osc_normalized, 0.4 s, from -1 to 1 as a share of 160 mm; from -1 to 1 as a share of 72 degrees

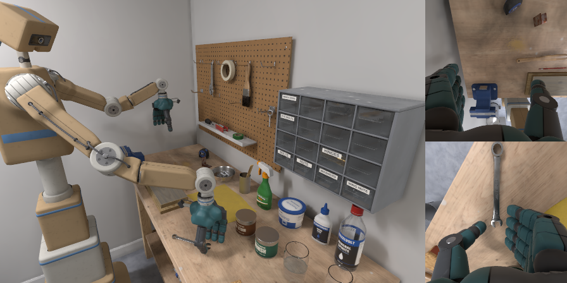R 514 -603 32, 0 -2 -100, 78 62 -1, 45, tips 0 -37 181, 43 34 183, 14 34 183, -14 34 183, -43 34 183. L 653 241 273, 0 0 -100, 0 -100 0, 156, tips 0 97 180, 43 -93 183, 14 -93 183, -14 -93 183, -43 -93 183. Camera 183 -1260 715, 45 82 -35, 87 -49 -2

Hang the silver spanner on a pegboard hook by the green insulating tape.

[0.003, -0.004, -0.051, 0.000, 0.000, 0.000, 0.42, 0.000, 0.000, 0.000, 0.000, 0.000, 0.000, 0.000, 0.000, 0.000, 0.000, 0.000, 0.000, 0.000, 0.000, 0.000, -0.001, 0.001, 0.000, 0.000, 0.000, 0.000, -1.00, 0.000, 0.000, 0.000, 0.000, 0.000, 0.000, 0.000, 0.000, 0.000, 0.000, 0.000, 0.000, 0.000, 0.000, 0.000]
